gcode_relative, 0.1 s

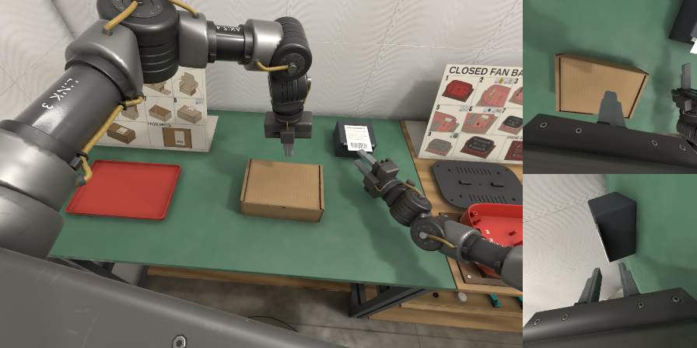R 683 -158 80, 81 57 -15, -17 -3 -99, 31. L 577 54 171, 1 -10 -99, 12 -99 10, 0. Base. Head 14 54. Camera 121 16 691, 57 14 -81, 24 -97 0

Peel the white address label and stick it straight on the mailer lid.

T1 G91 G1 X13.1 Y1.5 Z-1.2 A0.1 B0.0 C0.5 S27.9
